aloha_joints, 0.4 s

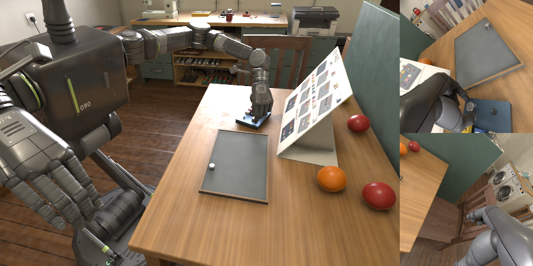R joints 103 73 -56 127 -96 97 -128, 410 -293 289, 0 0 -100, 100 0 0, 96, tips 15 -12 123, 21 106 124, 4 106 125, -13 107 122, -28 104 102. L joints 88 75 -91 87 120 -58 -61, 488 393 44, 0 0 -100, -49 87 0, 12, tips 15 -28 124, 15 -66 126, 6 -43 72, -10 -41 64, -22 -39 58. Torso joints 192. Camera 704 -387 560, -42 68 -60, 87 50 -4
[1.545, 1.310, -1.582, 1.518, 2.100, -1.005, -1.067, 0.12, 0.015, -0.028, 0.124, 0.015, -0.066, 0.126, 0.006, -0.043, 0.072, -0.010, -0.041, 0.064, -0.022, -0.039, 0.058, 1.797, 1.269, -0.983, 2.223, -1.675, 1.700, -2.242, 1.00, 0.015, -0.012, 0.123, 0.021, 0.106, 0.124, 0.004, 0.106, 0.125, -0.013, 0.107, 0.122, -0.028, 0.104, 0.102, 0.192]

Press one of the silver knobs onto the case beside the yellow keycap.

[1.569, 1.323, -1.563, 1.535, 2.089, -1.040, -1.039, 0.04, 0.015, -0.032, 0.124, 0.016, -0.059, 0.125, 0.006, -0.043, 0.074, -0.010, -0.040, 0.066, -0.021, -0.039, 0.059, 1.797, 1.269, -0.983, 2.223, -1.675, 1.700, -2.242, 1.00, 0.015, -0.012, 0.123, 0.021, 0.106, 0.124, 0.004, 0.106, 0.125, -0.013, 0.107, 0.122, -0.028, 0.104, 0.102, 0.192]
